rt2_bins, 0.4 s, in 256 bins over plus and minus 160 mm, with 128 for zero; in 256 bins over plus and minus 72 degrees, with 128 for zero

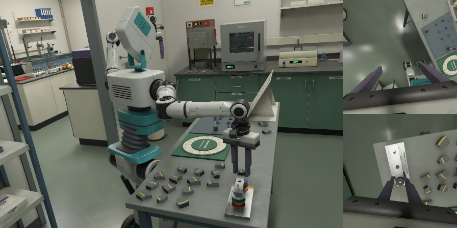R -83 -742 931, 0 0 -100, -7 100 0, 39. L 437 243 1276, 0 0 -100, 0 -100 0, 128. Base. Camera -918 -1236 1519, 66 67 -32, 69 -72 -10

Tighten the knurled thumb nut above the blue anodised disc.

0 128 128 129 128 128 206 195 128 128 128 128 128 128 0 128 128 128
